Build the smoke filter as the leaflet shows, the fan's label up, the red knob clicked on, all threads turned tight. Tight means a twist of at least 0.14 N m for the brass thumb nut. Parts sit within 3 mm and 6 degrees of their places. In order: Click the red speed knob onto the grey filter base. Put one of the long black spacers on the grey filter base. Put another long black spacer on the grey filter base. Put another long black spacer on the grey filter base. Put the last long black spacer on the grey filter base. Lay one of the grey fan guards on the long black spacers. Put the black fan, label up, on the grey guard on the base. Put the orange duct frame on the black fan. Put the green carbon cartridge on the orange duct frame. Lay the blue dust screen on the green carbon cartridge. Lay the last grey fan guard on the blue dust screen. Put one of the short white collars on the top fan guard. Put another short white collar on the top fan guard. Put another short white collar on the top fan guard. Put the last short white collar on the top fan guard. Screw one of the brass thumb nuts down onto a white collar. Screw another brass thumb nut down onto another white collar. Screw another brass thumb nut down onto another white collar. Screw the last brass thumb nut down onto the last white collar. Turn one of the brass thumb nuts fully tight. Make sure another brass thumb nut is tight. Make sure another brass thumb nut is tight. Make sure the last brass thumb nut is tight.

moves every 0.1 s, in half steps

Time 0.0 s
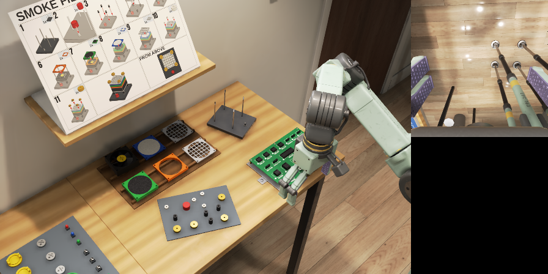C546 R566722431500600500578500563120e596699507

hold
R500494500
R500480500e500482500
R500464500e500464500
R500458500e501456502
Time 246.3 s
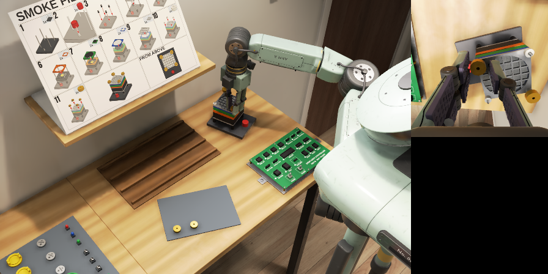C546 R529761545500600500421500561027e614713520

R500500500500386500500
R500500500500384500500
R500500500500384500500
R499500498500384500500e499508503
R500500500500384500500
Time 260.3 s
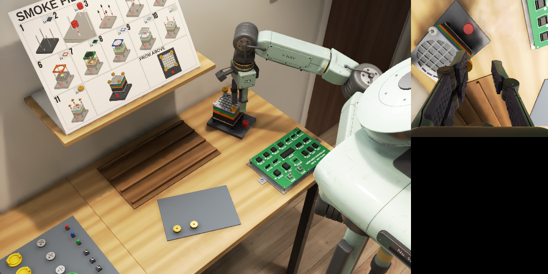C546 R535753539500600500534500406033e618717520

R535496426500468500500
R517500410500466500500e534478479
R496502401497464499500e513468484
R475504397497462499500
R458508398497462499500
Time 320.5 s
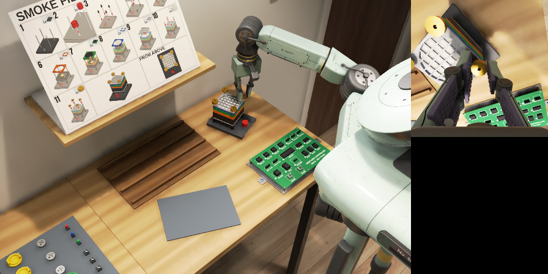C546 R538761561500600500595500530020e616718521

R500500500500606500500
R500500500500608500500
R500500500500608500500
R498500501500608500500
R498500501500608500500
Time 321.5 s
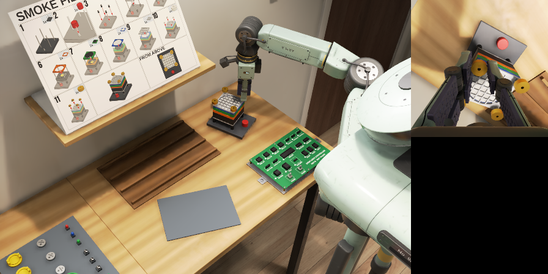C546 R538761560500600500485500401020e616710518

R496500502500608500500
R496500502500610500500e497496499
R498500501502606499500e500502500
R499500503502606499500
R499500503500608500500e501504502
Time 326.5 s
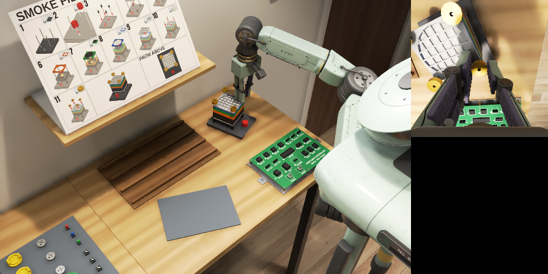C546 R537761561500600500584500554021e616721522

R500500500500598500500
R500500500500608500493
R500500500500608500504
R499498498500608500500
R497498499500608500500
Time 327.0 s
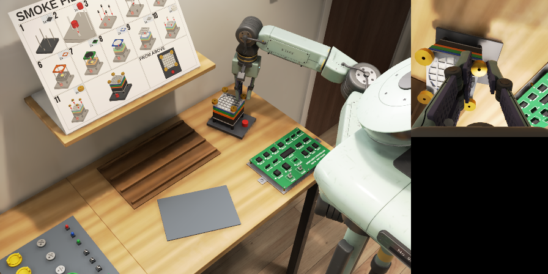C546 R538761561500600500593500463020e617717520

R497498499500606500500
R497500499500608500500
R498500501500608500500
R498500501500608500500
R496500502500606500500e499496498
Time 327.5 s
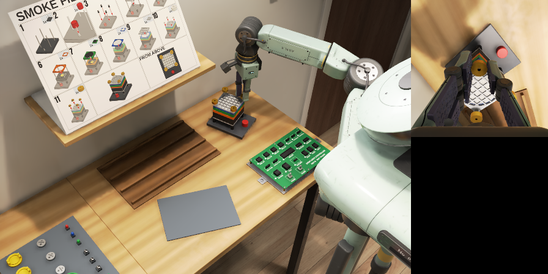C546 R538761560500600500531500405020e616711518

R496500502500608500500
R496500502501610502500e499494498
R496500502503608501500e500500500
R496500502502606499500
R496500502500608500500e499506503
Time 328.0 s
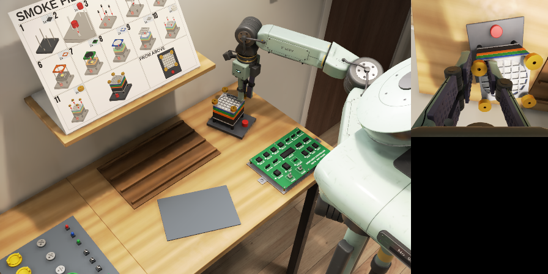C546 R537761560501600500432500427020e616710518

R497500503501608502500e502510504
R499498503501608502500
R499498503501608502500e500498500
R499498503500606500500e499504503
R499498503500608500500
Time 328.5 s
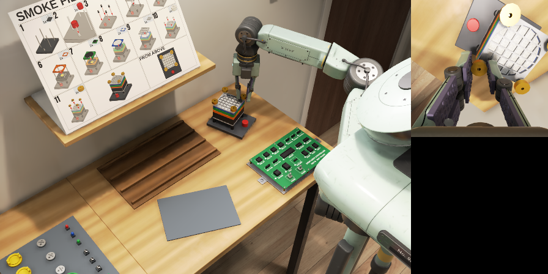C546 R537761560500600499401500515020e616711518

R499500503502608499500e499504503
R499500503502606499500
R499498503500608500500e498492496
R499500503500608500500e498504501
R499500503500608500500e501506502
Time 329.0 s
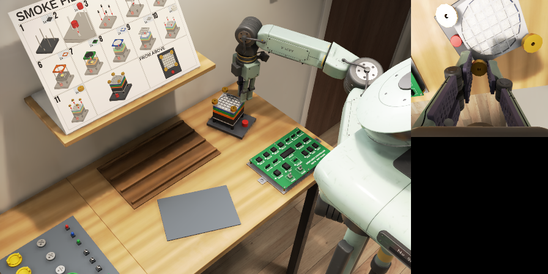C546 R537761560500600500456500590020e616710518

R499500503500610500500
R501500502500602500500
R501500502500564500500
hold
hold
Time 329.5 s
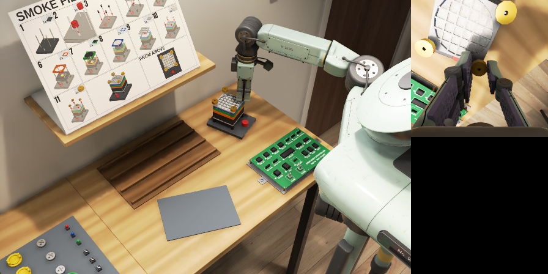C546 R537761561500600500513500599020e616707516

hold
R499498503500458500510
R498498501500414500507
R498500501500392500500
R500502500500392500500
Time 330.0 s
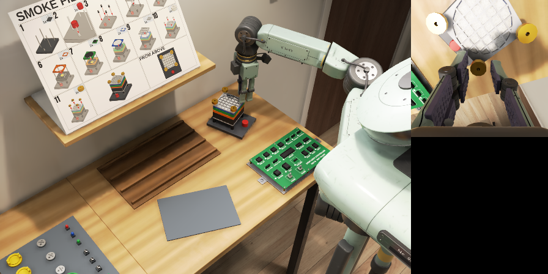C546 R537761561500600500456500590030e616710518

R500500500500394500500e502528510
R499500498500392500500
R499500498500392500500
R500500500500392500500
R500500500500390500500
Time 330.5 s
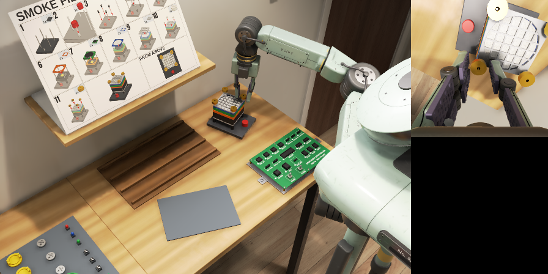C546 R537761561500600500403500525027e616717520

R500502500500392500500
R499500498500392500500
R500500500500392500500
R500500500501392502500e502498499
R502500499500394500500
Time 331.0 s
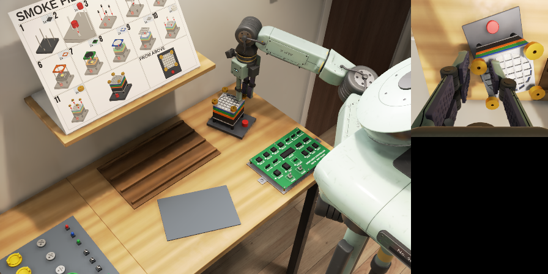C546 R537761560500600500432500427027e616720521

R502500499500394500500
R500500500500392500500e500498500
R500500500500394500500e503490497
R500498500500392500500
R500500500500390500500
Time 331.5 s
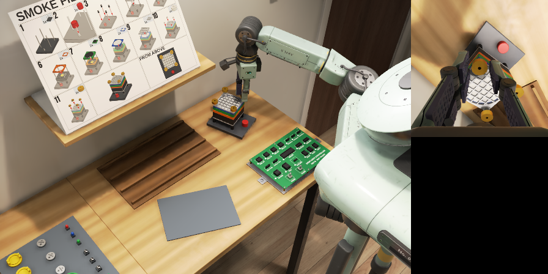C546 R537761560500600500522500402027e616720521

R500502500500392500500e502500499
R502502499500392500500e502486495
R502498499500394500500
R501500502500392500500
R499500503500394500500e500500500
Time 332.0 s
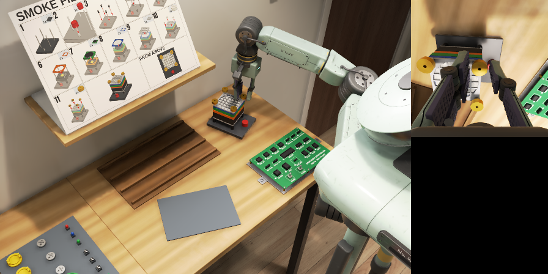C546 R537761561500600500593500464027e616721521

R500500500500394500500e501490497
R500498500500394500500
R500500500500392500500
R498502501500394500500
R500502500500408500500
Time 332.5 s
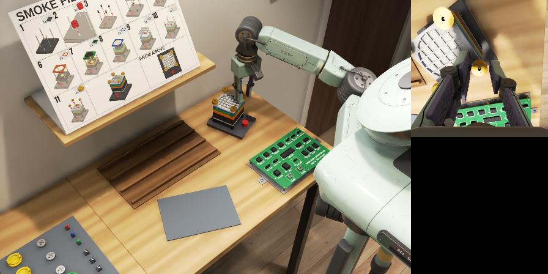C546 R537761561500600500584500555027e616722522

R500500500500430500485
R500500500500486500500
R500500500500540500500
R500500500500582500500
R500500500500604500500
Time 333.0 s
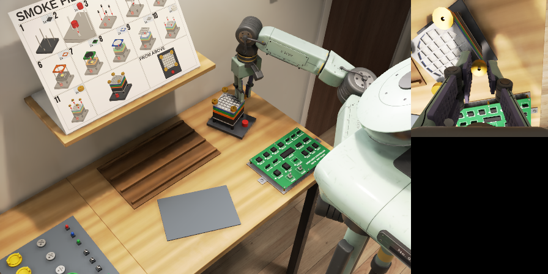C546 R538761561500600500588500547020e616722522

R500500500500614500500
R500500500500612500500
R498500501500616500500
R498500501500616500500
R498500501500616500500e500470489
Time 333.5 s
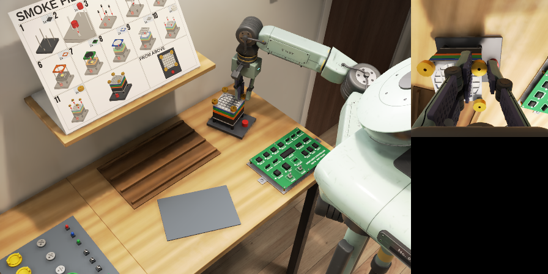C546 R538761560500600500580500440020e617717520

R498500501500616500500
R498500501500616500500
R498500501500616500500
R498500501500616500500
R498500501500614500500e498500501
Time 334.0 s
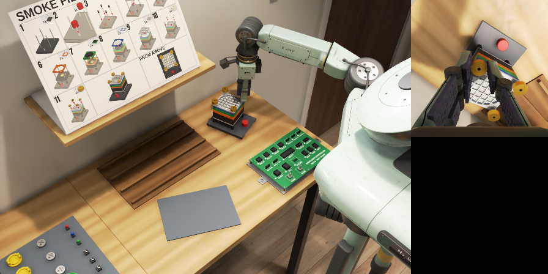C546 R537761560500600500490500401020e617710517

R498500501500616500500
R498500501500616500500e497504503
R498500501500614500500e498500501
R499500503500616500500
R498500501500614500500e498502501
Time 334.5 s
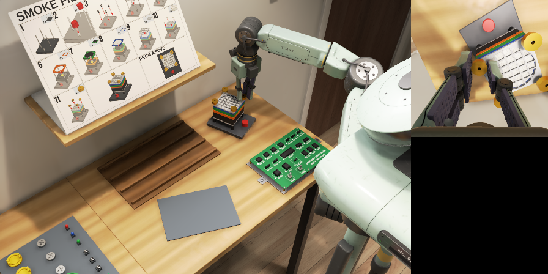C546 R537761560500600500414500448020e616710517

R498500501500616500500
R498500501500616500500e500498500
R500500500500618500500e499504503
R498500501500614500500
R498500501500618500500e500502500
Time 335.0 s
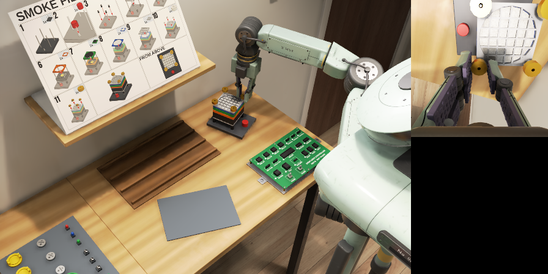C546 R537761560500600500417500556021e616710518

R498500501500616500500e499504503
R499500503500614500500
R498500501500614500500
R498500501500608500500e498484494
R499500503500570500500
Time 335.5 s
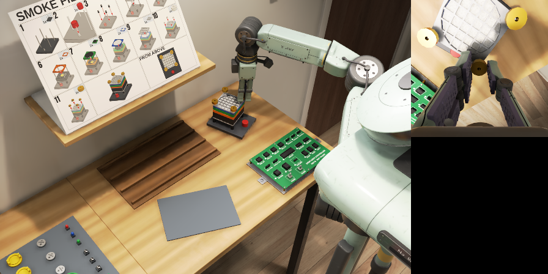C546 R538761561500600500500500600020e616707517

R498500501
hold
hold
R498500501501454502510e503518507
R496500502501410502507
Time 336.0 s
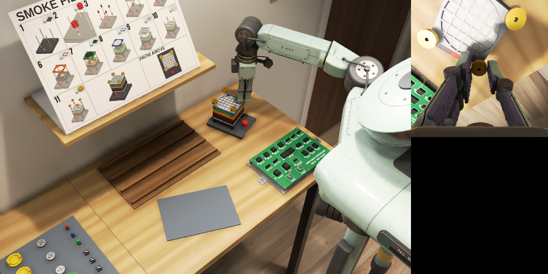C546 R537761561500600500485500599023e616708517

R498500501500388500500
R500500500502386499500
R500500500500388500500
R500500500500388500500
R499500498500388500500
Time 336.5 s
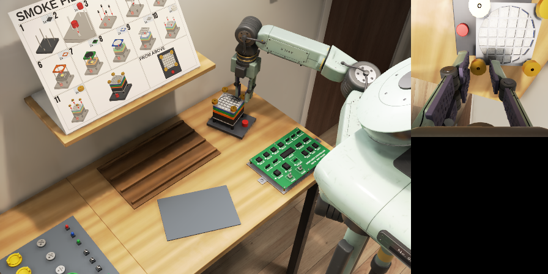C546 R537761561500600500408500540027e616715520

R499500498500388500500
R500500500500386500500
R500500500500388500500
R502500499500388500500
R500500500500390500500e502500499
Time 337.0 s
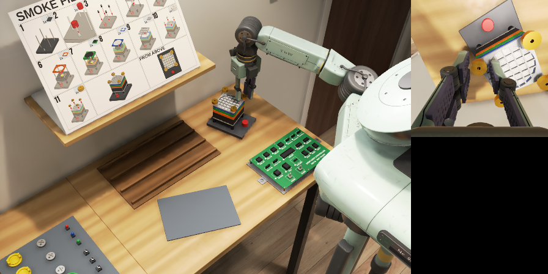C546 R537761560500600500418500442027e616720521

R500500500500388500500
R500500500500386500500
R500502500500386500500e502500499
R502500499500388500500e504486494
R502498499500390500500
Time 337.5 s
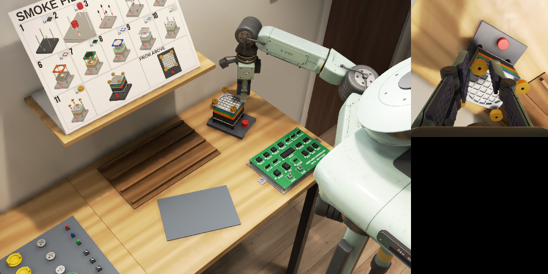C546 R537761560500600500496500400027e616719521

R500500500500386500500
R498502501500386500500e501506502
R500500500500386500500e503492497
R503498501500386500500
R501500502500386500500
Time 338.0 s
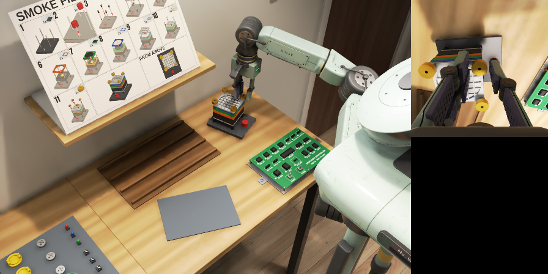C546 R538761560500600500583500445027e616720521

R498502501500386500500e501494497
R500502500500386500500
R502498499500386500500
R500500500500390500500
R500500500500404500500
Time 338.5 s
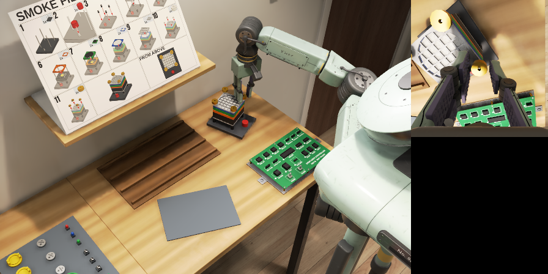C546 R537761561500600500587500550027e616722522

R500498500500426500506
R500486500500458500500
R498476501
R492472506
R479480511500500500500
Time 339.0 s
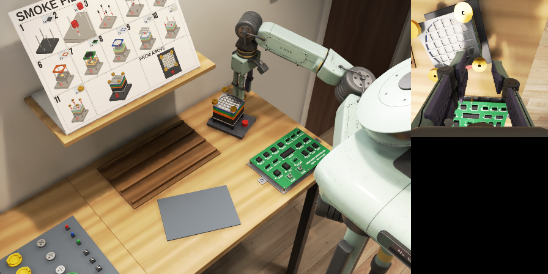C546 R536756561500600500571500570033e614722522

R459490522
R446498530
R444500531
R451502528
R466510521
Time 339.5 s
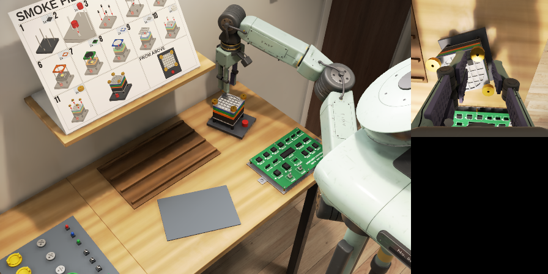C546 R524756568500600499571501571033e599720524

R480522513
R492526506
R498524501503502501479
R500514500502516499500
R500504500500538500500
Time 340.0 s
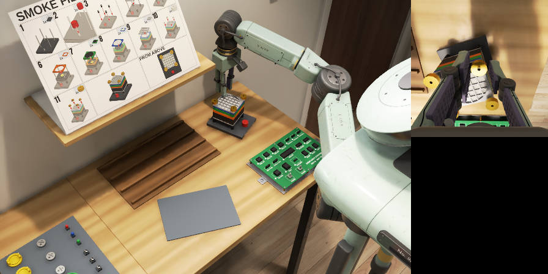C546 R522761569500600500576500565022e597723525

R500500500500570500500
R500500500500596500500
R500500500500610500500
R499500498500612500500
R499500498500612500500
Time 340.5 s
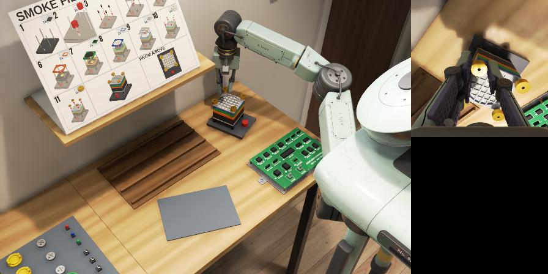C546 R522761569500600500598500481020e598721525

R499500498500614500500
R499500498500612500500
R497500499500612500500
R497500499500616500500
R497500499500614500500e501478493
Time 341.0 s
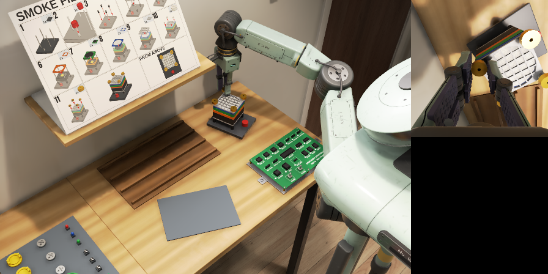C546 R522761569500600500535500406020e598717524

R498500501501614502500
R496500502501612502500
R496500502500612500500
R496500502500612500500
R496500502500616500500
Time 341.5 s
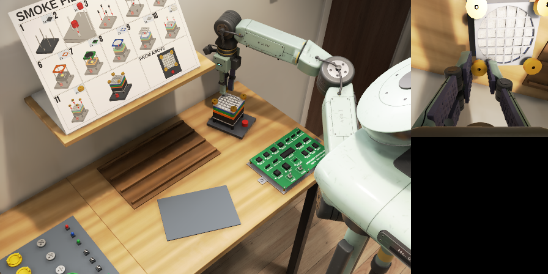C546 R522761569500600500447500415020e598712522

R496500502501612502500
R499500503500614500500
R499500503500614500500e499498498
R499500503502614499500
R498500501500614500500e498492496
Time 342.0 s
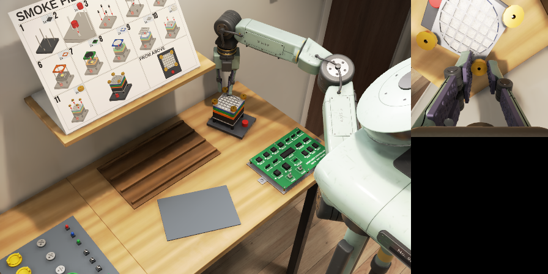C546 R522761569500600500400500499020e597710521

R498498501500616500500e501506502
R498498501500616500500
R498500501500614500500
R499500503500614500500e500498500
R498500501500614500500e502508504
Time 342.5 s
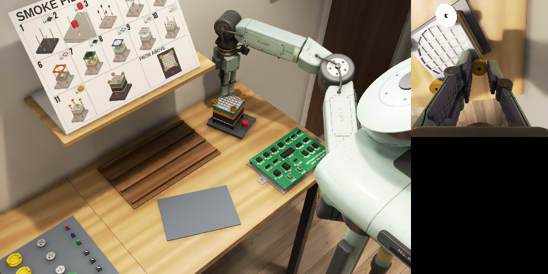C546 R522761569500600499456500590020e597709521

R498500501500606500500
R498500501501570502500
R498500501500530500500
hold
hold
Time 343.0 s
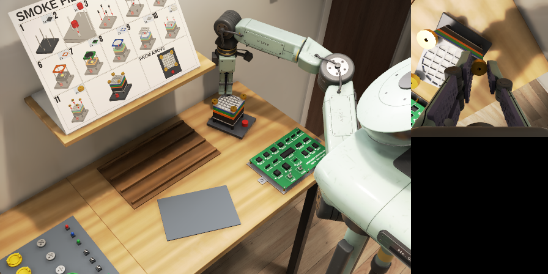C546 R522761569500600500497500600020e597709521

R498500501501454502510
R498500501501410502507
R500500500500390500500
R500498500500388500500
R500500500500388500500
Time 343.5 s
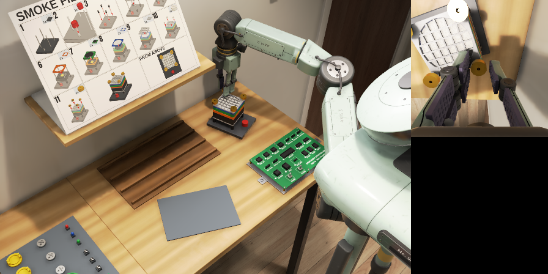C546 R522761569500600500432500573027e598712522

R500500500502390499500
R500500500502388499500
R500500500500390500500
R500502500500390500500
R500500500500390500500
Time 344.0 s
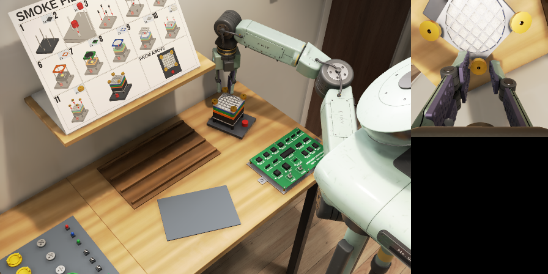C546 R522761570500600500402500483027e598716523

R499500498500390500500
R499500498500390500500
R500500500500390500500
R500500500500388500500
R500500500500388500500
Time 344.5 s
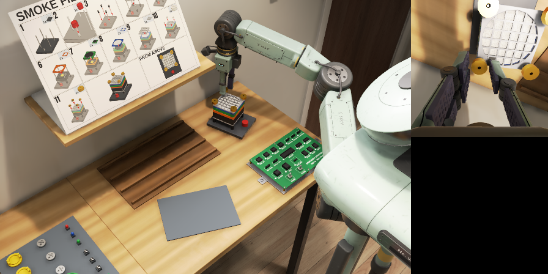C546 R522761569500600500461500408027e598719524

R500502500500388500500
R500500500500388500500
R502500499500390500500
R502500499500390500500
R500500500500390500500e501496497
